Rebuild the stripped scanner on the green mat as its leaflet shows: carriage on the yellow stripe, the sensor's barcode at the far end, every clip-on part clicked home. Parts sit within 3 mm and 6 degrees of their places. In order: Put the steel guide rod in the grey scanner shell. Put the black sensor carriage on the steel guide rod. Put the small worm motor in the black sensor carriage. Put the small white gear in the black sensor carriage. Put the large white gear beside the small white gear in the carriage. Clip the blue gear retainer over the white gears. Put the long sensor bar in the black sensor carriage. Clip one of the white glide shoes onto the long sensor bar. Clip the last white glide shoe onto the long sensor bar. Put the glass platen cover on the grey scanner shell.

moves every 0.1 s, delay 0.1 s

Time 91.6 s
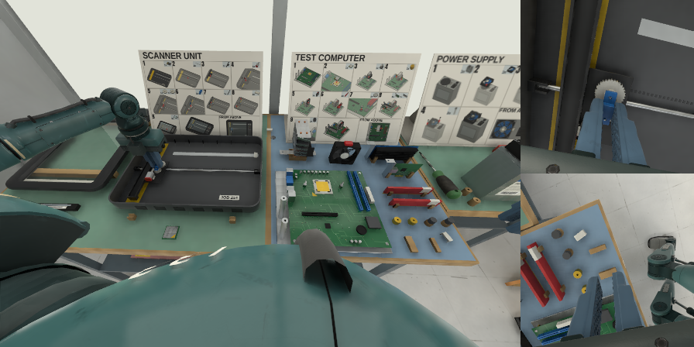C550 R614581289500600500483500401013e638535219 L419617356499600500600501496011e384553290 E514550

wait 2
L500501500
L500497500e499496500
Le499496500
hold
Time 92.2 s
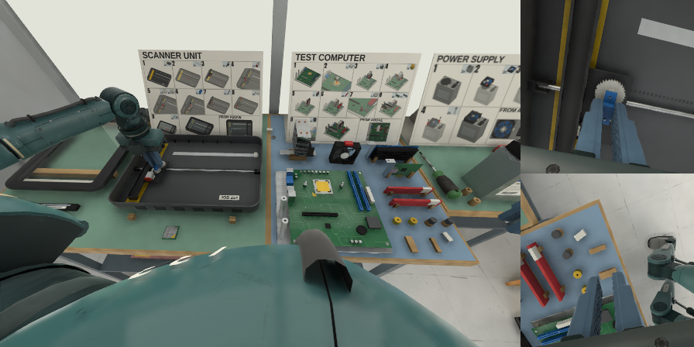C550 R614581289500600500483500401013e638535218 L420617356499600500600501496011e384553290 E514550

hold
L500499501
hold
L499501500
L499502500500500500514
L499502500500500500506
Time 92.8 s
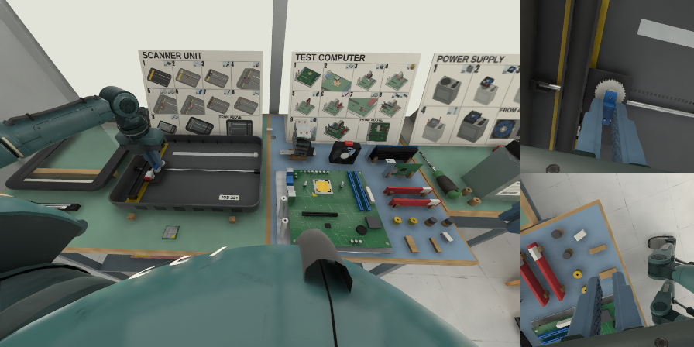C550 R614581289500600500483500401013e638535218 L419616356500600500600500496011e384552290 E514550

hold
hold
hold
hold
L500491500
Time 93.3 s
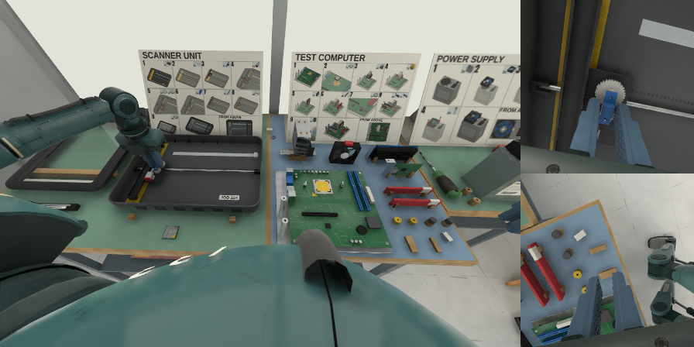C550 R614581289500600500483500401013e638535218 L419617356500600500600500496017e384552290 E514550

L498482499500501500500
L488476495500507500500
L474478488500515500500
L463487483500522500500
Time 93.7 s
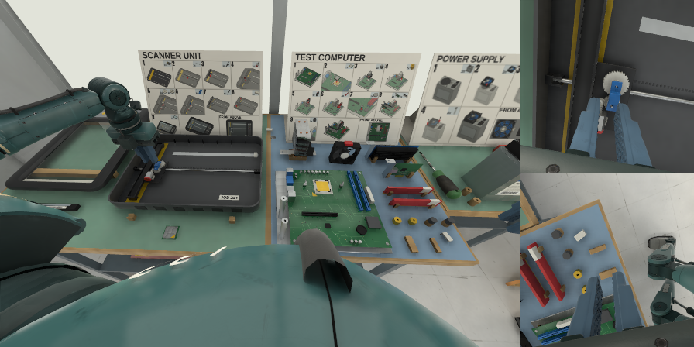C550 R614581289500600500483500401013e638535218 L416610354499600500599501490017e382550288 E514550

L456496479500526500510
L453500478500527500500
L452500478500528500500
L453500478500528500500
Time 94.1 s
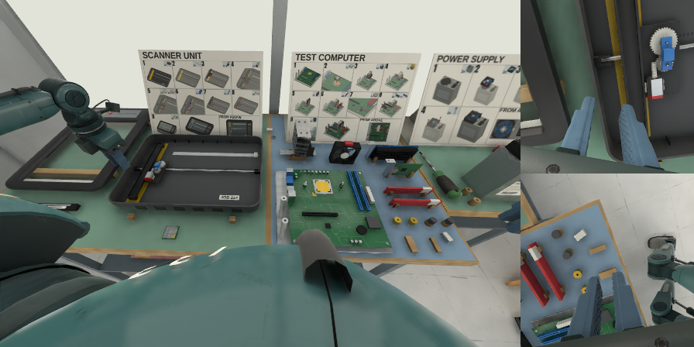C550 R614581289500600500483500401013e638535218 L398608346500600500589500454027e376541276 E514550

L454500478500528500500
L452500477500528500500
L452500478500529500500
L453500478500528501500
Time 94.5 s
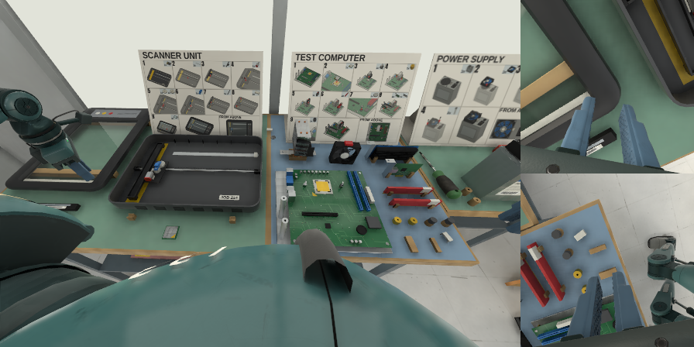C550 R614581289500600500483500401013e638535218 L378608336500600500564500423027e373532265 E514550

L453499478500528501500
L452499478500529500500
L454501478500528500500
L457504480500528501500
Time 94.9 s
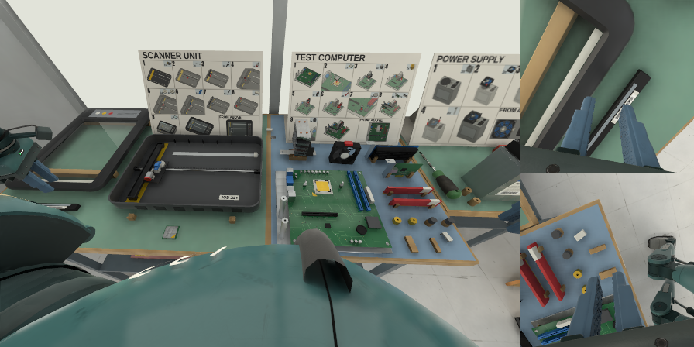C550 R614581289500600500483500401013e638535218 L358608327500600500528500404027e373526258 E514550

L463507483500526501500
L474512488500517500500
L486515493
L495510497
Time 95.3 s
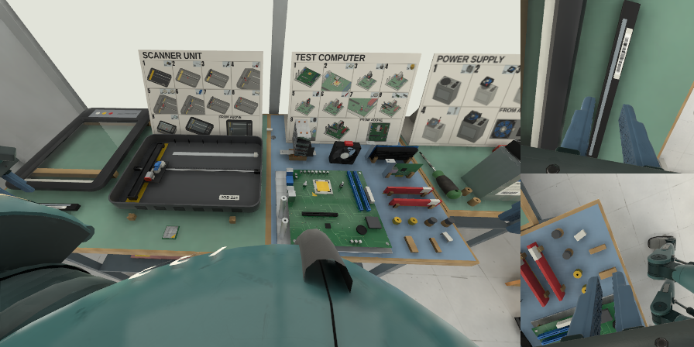C550 R614581289500600500483500401013e638535218 L345612320500600500499500400027e373526257 E514550

hold
L500500500
hold
L500502501
L499507501
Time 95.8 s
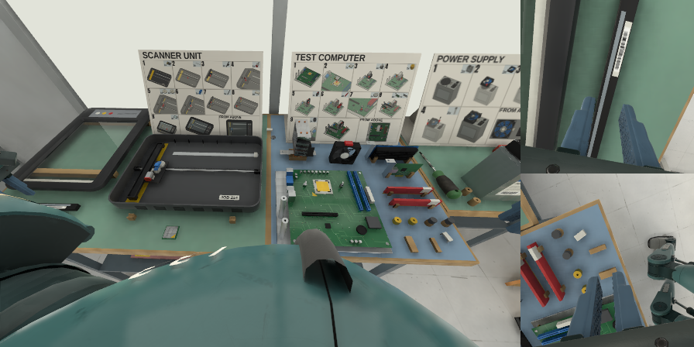C550 R614581289500600500483500401013e638535218 L344613320500600500498500400027e372526258 E514550

L498513501
L498518501
L499520500
L500516500
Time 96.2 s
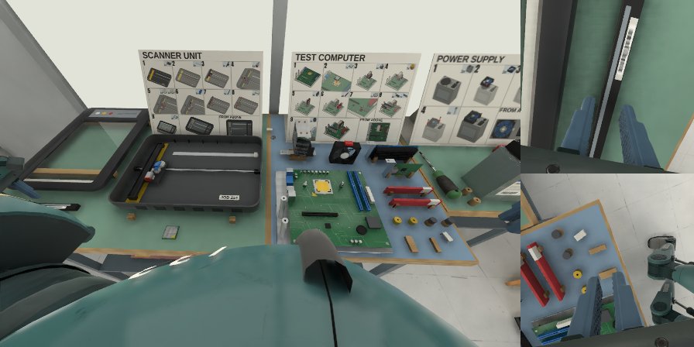C550 R614581289500600500483500401013e638535218 L343619320500600499499499400027e372529260 E514550

L500510500
L500505500
hold
hold
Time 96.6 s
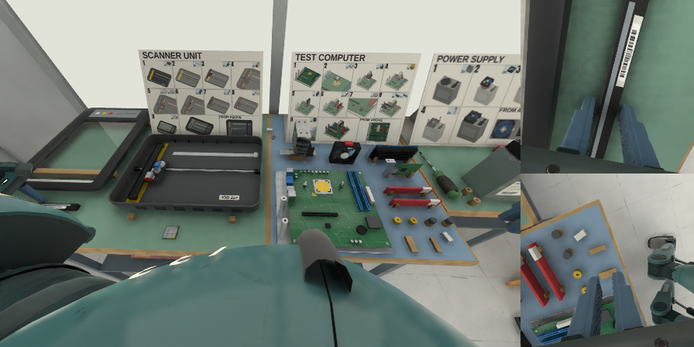C550 R614581289500600500483500401013e638535218 L343623320500600500498500400027e372530262 E514550

L500500500500500501473
hold
hold
hold
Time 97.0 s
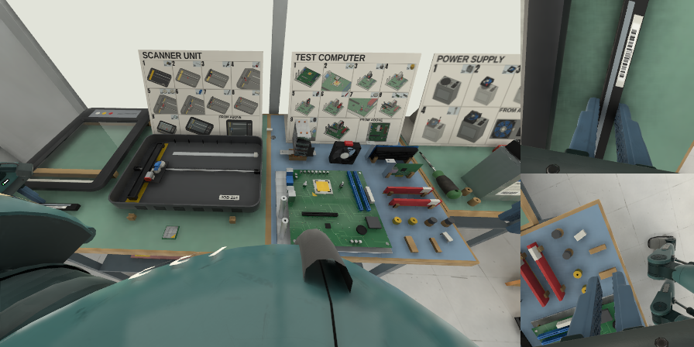C550 R614581289500600500483500401013e638535218 L343623320499600500498500400017e372530262 E514550

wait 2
L500489500
L501478500
L505465503500498500500
L511461506500494500500e499492488
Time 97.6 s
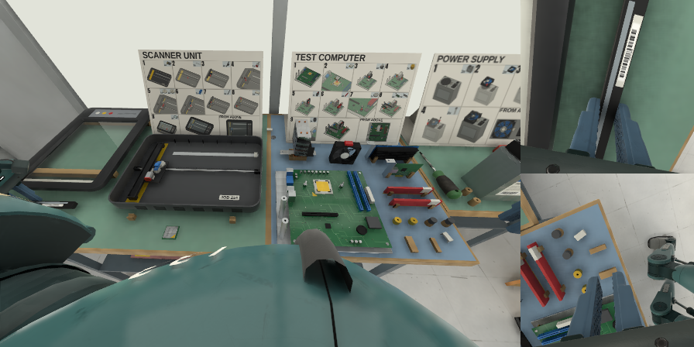C550 R614581289500600500483500401013e638535218 L344619320499600500498500400017e372529260 E514550

L525471514500484499500
L538486521500473498500
L546497525500468499500
L548499526500467499500
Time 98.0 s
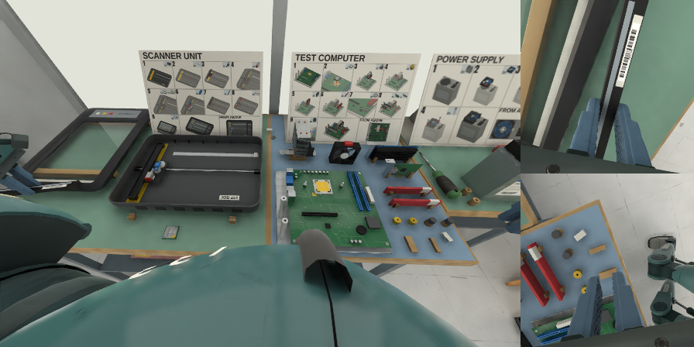C550 R614581289500600500483500401013e638535219 L353607326500600500521500402017e372527257 E514550

L548500526500468499500
L549500527500467498500
L548500526501467499500
L548500526501467499500
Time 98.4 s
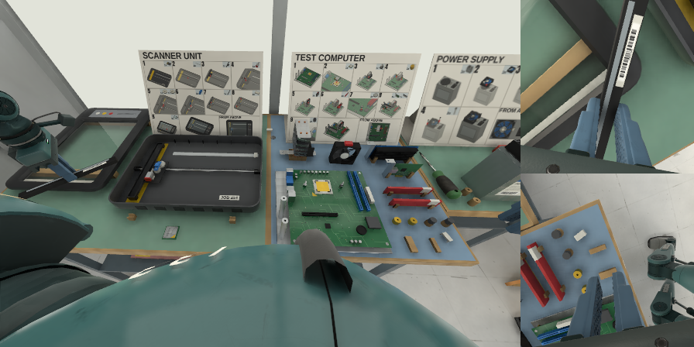C550 R614581289500600500483500401013e638535218 L373607337501600500563500422017e373531264 E514550

L548500526501468499500
L547500527500468499500
L546501526500467499500
L545504525501467500500
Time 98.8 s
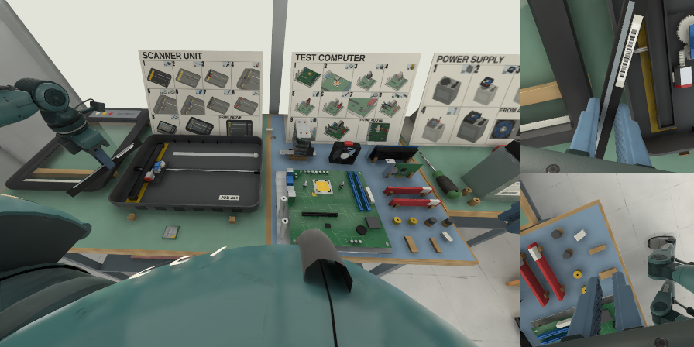C550 R614581289500600500483500401013e638535218 L395607349501600502593500464017e377542278 E514550

L536512520501474500500
L526519514500483500500
L513520507500492500500
L505516502
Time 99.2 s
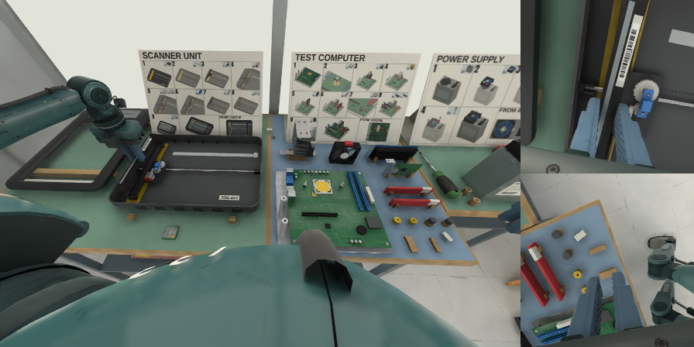C550 R614581289500600500483500401013e638535218 L408611357500600503600500495017e381549285 E514550

L500508500
hold
hold
L500500500
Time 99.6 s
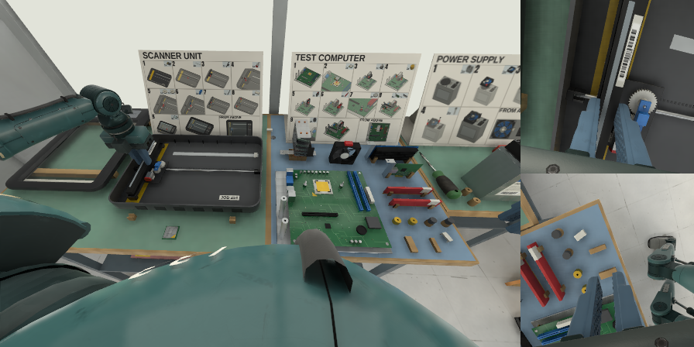C550 R614581289500600500483500401013e638535218 L410615357500600503600500497017e382550286 E514550

hold
L500503500
L500506500
L500506499
L500503498
L500502498499500500500
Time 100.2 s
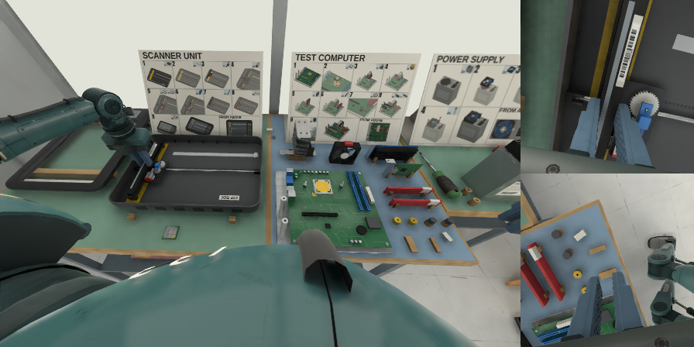C550 R614581289500600500483500401013e638535218 L410617357500600503600500497017e382551286 E514550

L500503498498500500500
L500504500497500500500
L499504500
L499503500499500500500
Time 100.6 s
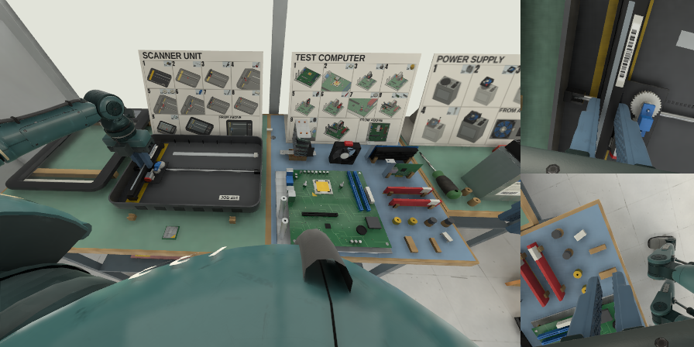C550 R614581289500600500483500401013e638535218 L409619356500600500600500497017e382552287 E514550

hold
hold
L500500500
L500500500500500500514
L500500500500500500507
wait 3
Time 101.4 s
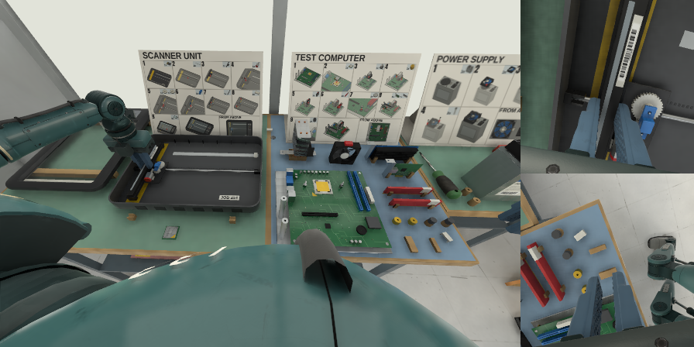C550 R614581289500600500483500401013e638535218 L409619356500600499600500497017e382552287 E514550

hold
hold
hold
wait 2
L500490500
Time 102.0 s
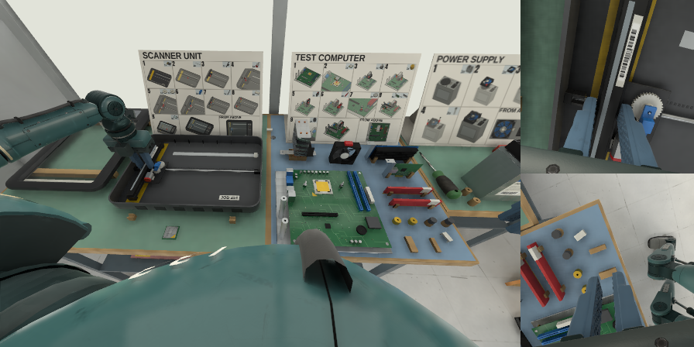C550 R614581289500600500483500401013e638535218 L409619356500600499600500497024e382552287 E514550

L501479501
L508467503501500500500e499489502
L518464505503500500500
L533472510507500500500
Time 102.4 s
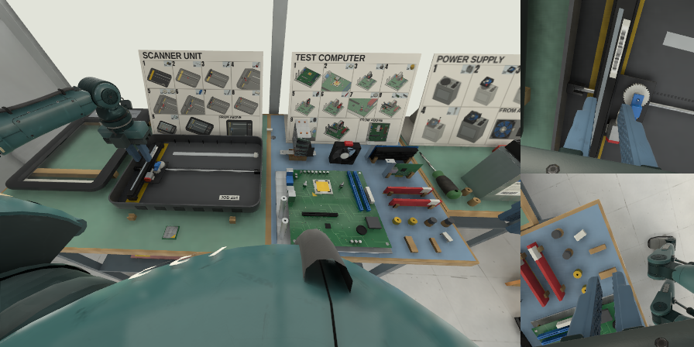C550 R614581289500600500483500401013e638535218 L412609357500600501600500497024e382550287 E514550

L546487515510500500504
L553496517511500500500
L553497517511500500500
L553497516511500500500
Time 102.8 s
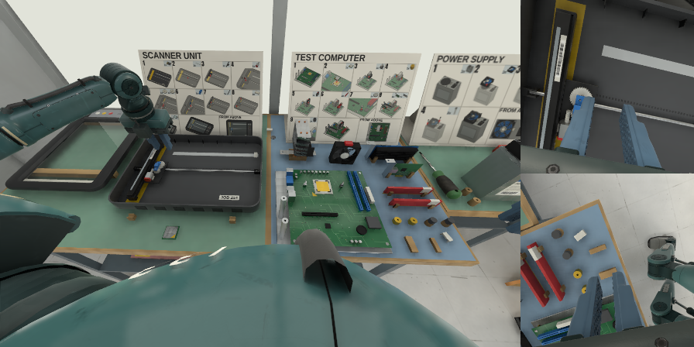C550 R614581289500600500483500401013e638535218 L430603363499599515600501497028e386551293 E514550

L554497517511500500500
L553497517511500500500
L553497517511500500500
L552496516511499499500
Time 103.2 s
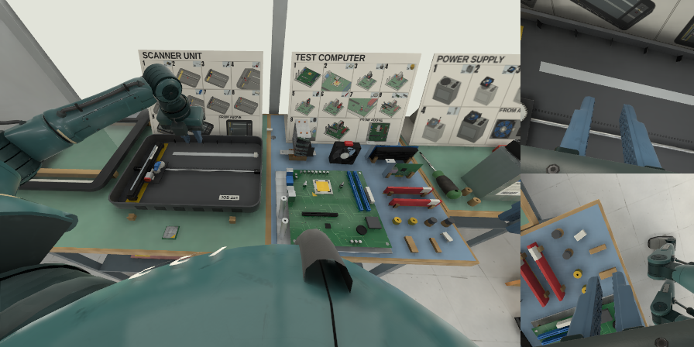C550 R614581289500600500483500401013e638535218 L456602371499595532600502498028e399558305 E514550

L553496516511499499500e533508523
L553497517511500500500e536507522
L553496517512500501500e539506521
L553496516512500500500
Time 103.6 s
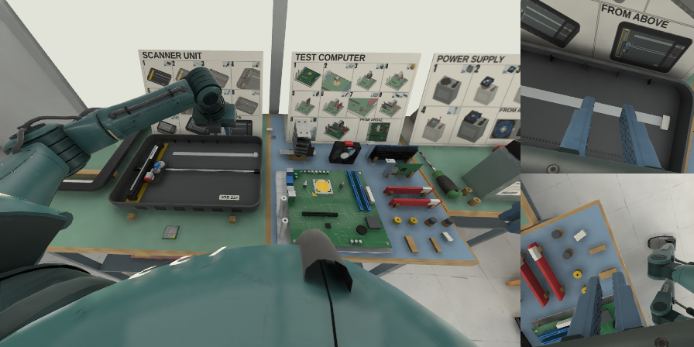C550 R614581289500600500483500401013e638535218 L475600378499589545600502499028e410560313 E514550

L553496516512500500500
L553496517511500500500
L553497517511500500500
L548501520511500500500
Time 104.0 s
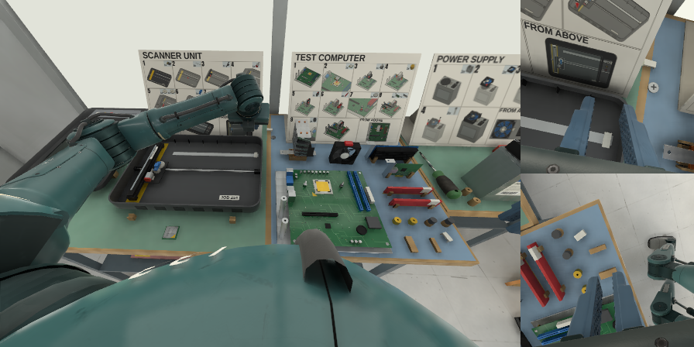C550 R614581289500600500483500401013e638535218 L498598385498581559600502499028e428563320 E514550

L543507523510500500500
L528517526506500500500e534503502
L515526528e526502500
L504528527
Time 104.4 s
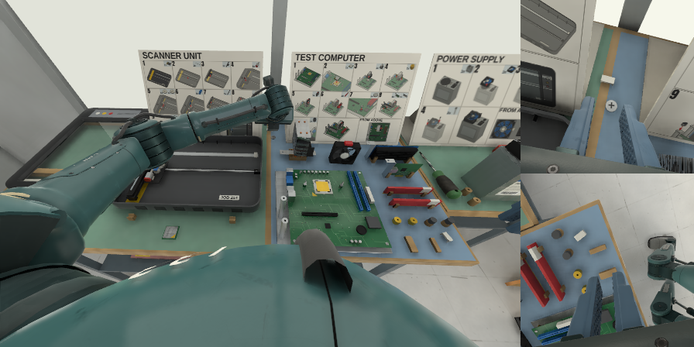C550 R614581289500600500483500401013e638535218 L513603395498573568600503500028e446564322 E514550

L500525523
L498522519
L498517516
L498511509
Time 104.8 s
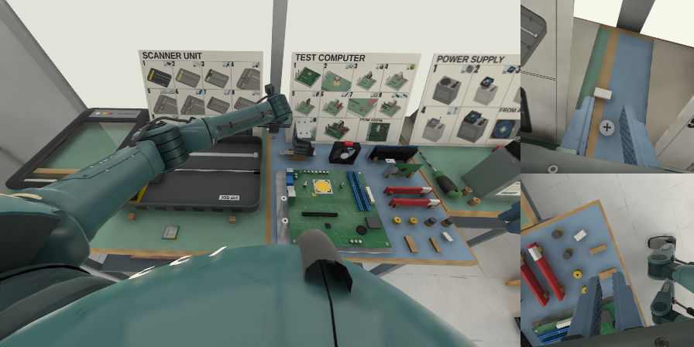C550 R614581289500600500483500401013e638535218 L514613404498573568600503500028e454566322 E514550

L498504503
hold
hold
L499505505
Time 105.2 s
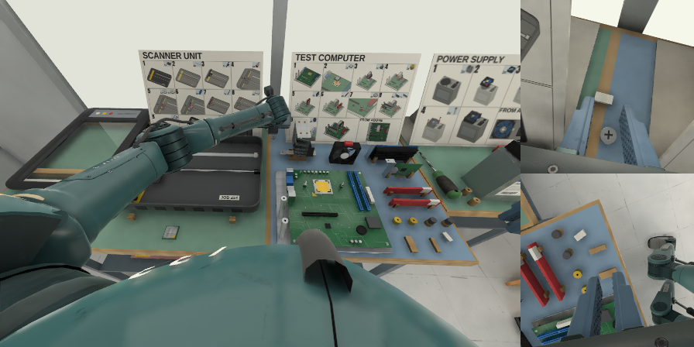C550 R614581289500600500483500401013e638535218 L514614406498573568600503499028e456566321 E514550

L498509509
L498511510
L498510510
L500510510
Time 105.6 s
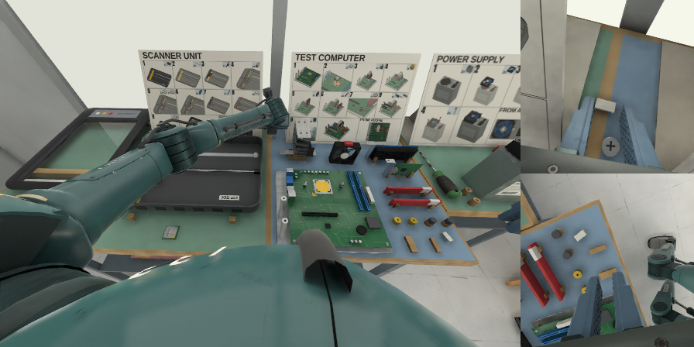C550 R614581289500600500483500401013e638535218 L513618409498573568600503500028e458567321 E514550

L500509509
L500506506
L499504504
L500502502
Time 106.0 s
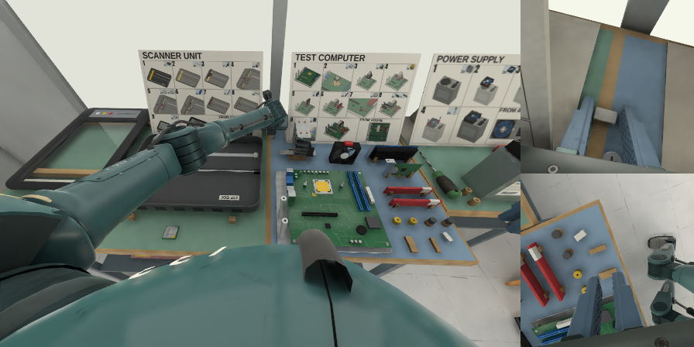C550 R614581289500600500483500401013e638535218 L513621412498574568600503499028e464566320 E514550

L500501501
hold
L500500500501500500472
hold
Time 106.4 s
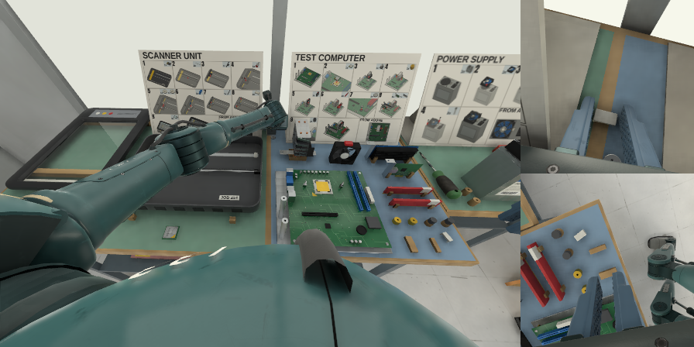C550 R614581289500600500483500401013e638535218 L513621413498573568600503499025e464566320 E514550

L500501500500500500500
hold
L500500500
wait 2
L500494495
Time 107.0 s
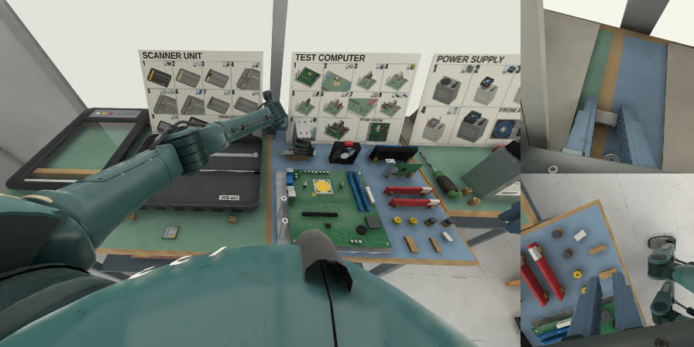C550 R614581289500600500483500401013e638535218 L513621413498573568600503499022e464567320 E514550

L500488490
L500481483
L500476477
L501468471e471494505
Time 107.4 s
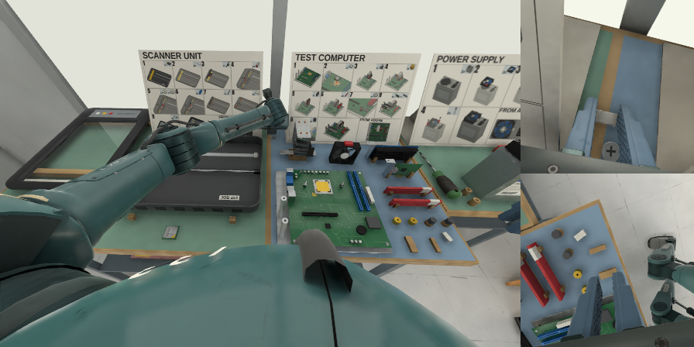C550 R614581289500600500483500401013e638535218 L513617409499573568600503499022e458567321 E514550

L500464467e473491505
L495462464
L487465465
L472474471
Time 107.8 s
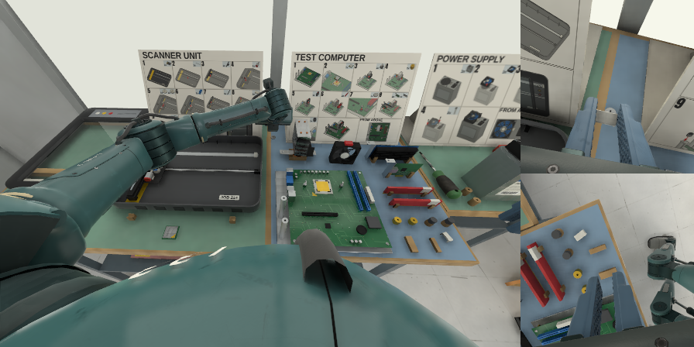C550 R614581289500600500483500401013e638535218 L512601393499573569600502499022e442564322 E514550

L459485479
L450496486e450498489
L447501491500500500500e448496485
L446504493500501500500
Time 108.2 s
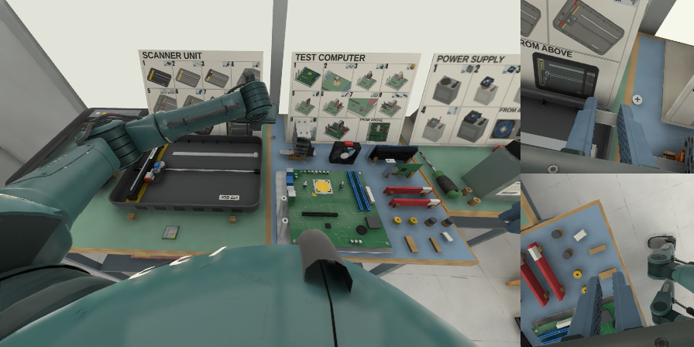C550 R614581289500600500483500401013e638535218 L497595385499573569600502500022e428563320 E514550

L446505494
L446505494
L447504494
L446504494500500500500
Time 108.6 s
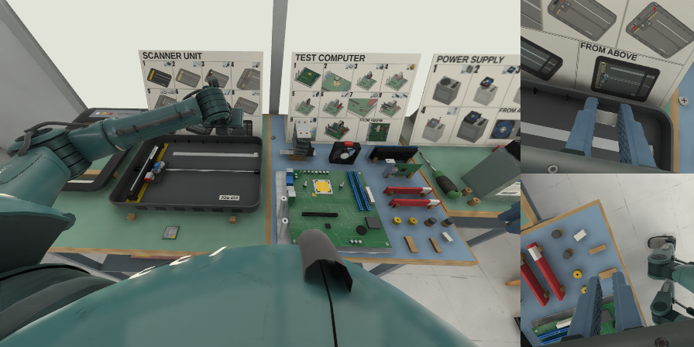C550 R614581289500600500483500401013e638535218 L475597382500573569600502498022e408562311 E514550

L447504494e460483470
L446504493500500499500
L446504493
L447504493
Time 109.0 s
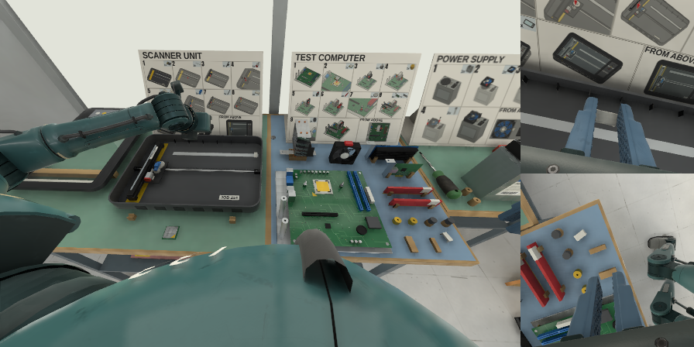C550 R614581289500600500483500401013e638535218 L452599379500573569600502498022e390555297 E514550

L447504494
L447504494
L447505495501501500500
L449509500
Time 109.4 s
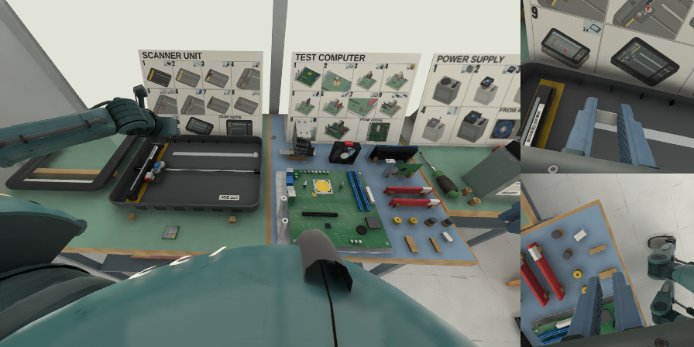C550 R614581289500600500483500401013e638535218 L430601376500573568600501498022e380547283 E514550

L454515507
L469522517
L484526523
L496522519
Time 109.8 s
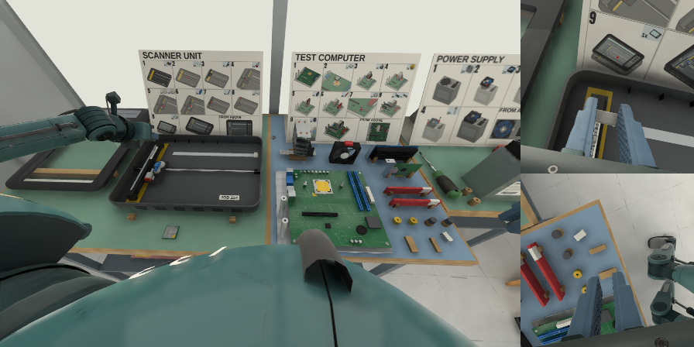C550 R614581289500600500483500401013e638535219 L411607379501573569600501497022e377544278 E514550

L500514511
L501507504
hold
hold
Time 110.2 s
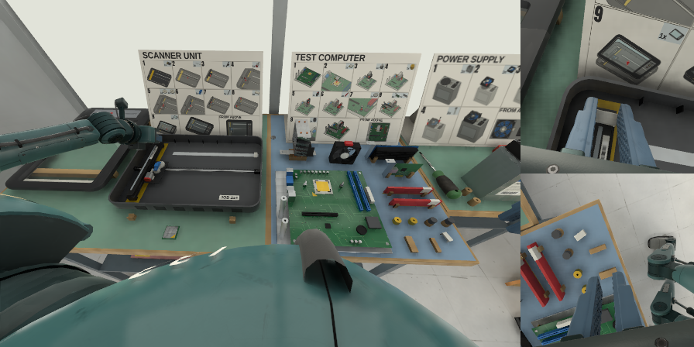C550 R614581289500600500483500401013e638535218 L410614385501573569600501497022e379549282 E514550

hold
L501501500
L501503501
L501505501
L500505500
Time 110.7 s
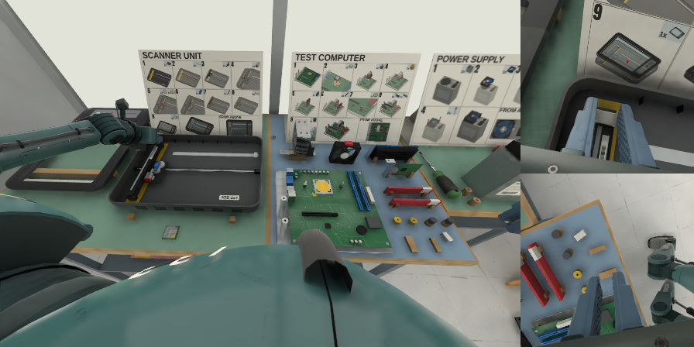C550 R614581289500600500483500401013e638535218 L410614385501573569600501497022e379549282 E514550

L500505500
L500505500
L500506501
L499505501
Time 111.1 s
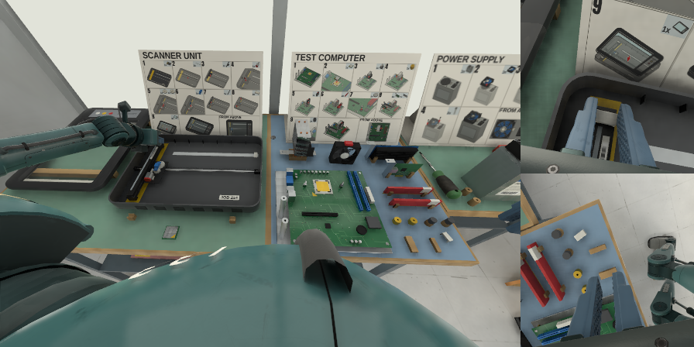C550 R614581289500600500483500401013e638535218 L411616385501572569600501497022e380550283 E514550

hold
L500505500
hold
hold
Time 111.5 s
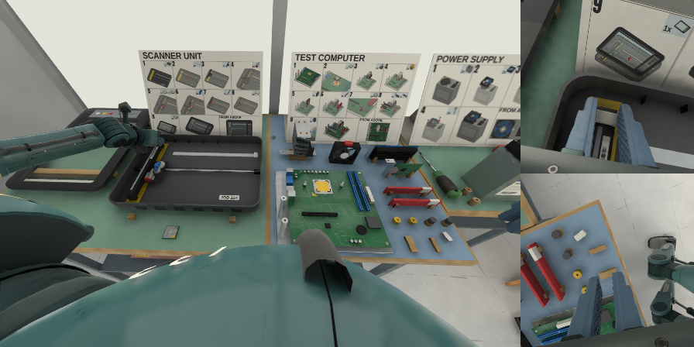C550 R614581289500600500483500401013e638535219 L410617385501572569600501497022e380550283 E514550

L500501500
L500497500
hold
L500497500
hold
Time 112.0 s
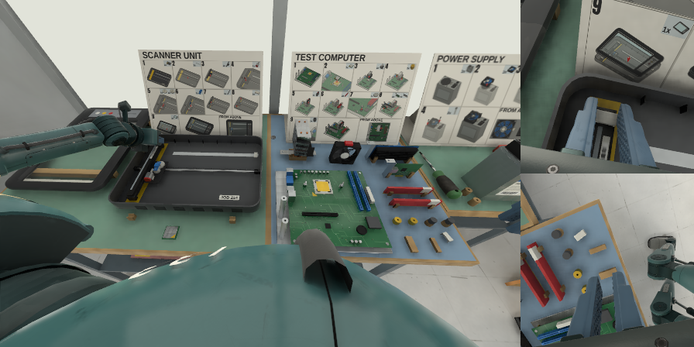C550 R614581289500600500483500401013e638535218 L411616385501573569600501497022e380550283 E514550

hold
L500501500
L500502500500500500514
L500503500500500500506
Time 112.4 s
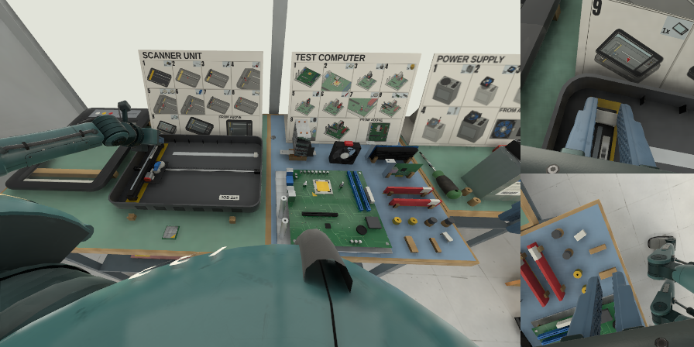C550 R614581289500600500483500401013e638535218 L411616385501573569600501497022e380550283 E514550

hold
hold
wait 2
R504508504500495500518 L500490498
R508517508500490500500 L500479495
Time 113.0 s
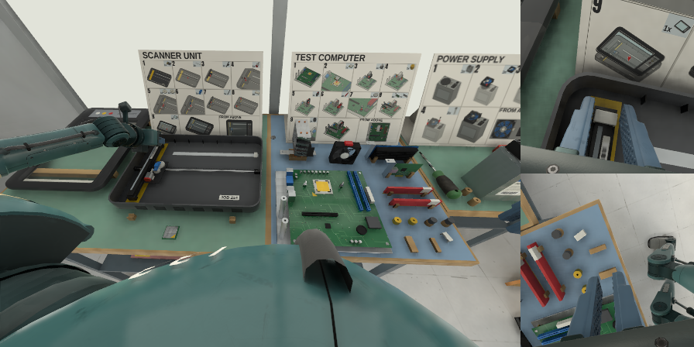C550 R614581289500600500483500401013e638535218 L411617385501573569600501497028e380550283 E514550

R512526513500485500500 L500467487
R515531516500481500500 L503461480499500500500
R517535517500479500500 L515465474495501500500
R516536517500480500500 L530476471491503500532
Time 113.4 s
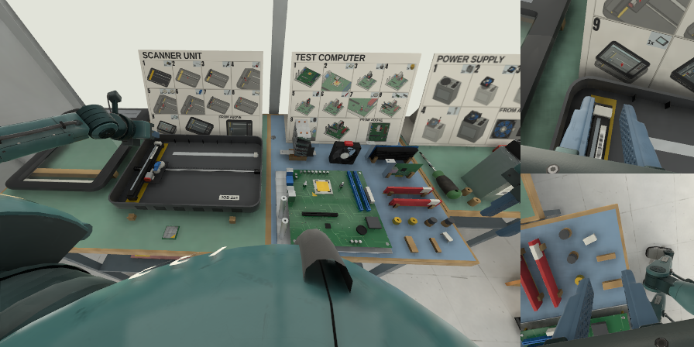C550 R619591294500600500503500400031e638536222 L411604380501573569600501497028e377544278 E514550

R512535514500484500500 L543488472488504500500
R508532509501490499500 L549497474486504500500
R504526504501495499500 L552501475485504501500e512511526
R502520501 L551501474485504501500e515513528
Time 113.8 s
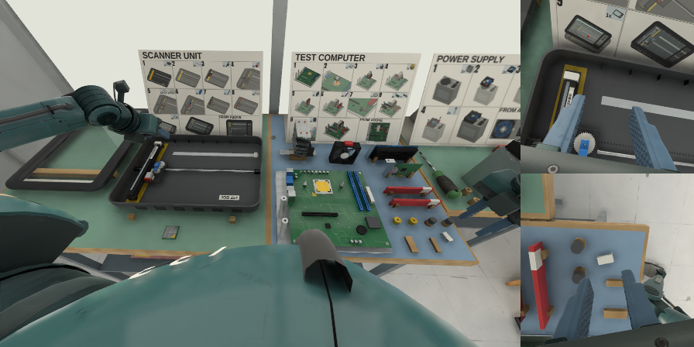C550 R624605300500600500526499404031e638538227 L426598369503582557600501493051e377543279 E514550

R500512500 L551500474485504501500e519515531
L551502473485504501500e522514533
L550500475485505502500e526513535
L549499475485505502500
